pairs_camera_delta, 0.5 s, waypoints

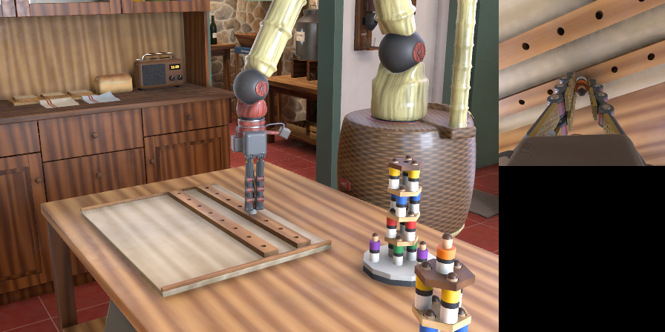R 8 84 1442, 1 96 27, -23 -26 94, 19. Base. Camera 537, -2 -96 -28

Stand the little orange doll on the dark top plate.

position x=+2 y=-14 z=-7 rotation rx=+0.0 ry=+0.1 rz=-0.3 grip=-19 | base forward=+0 left=+0 turn_left=+0.0
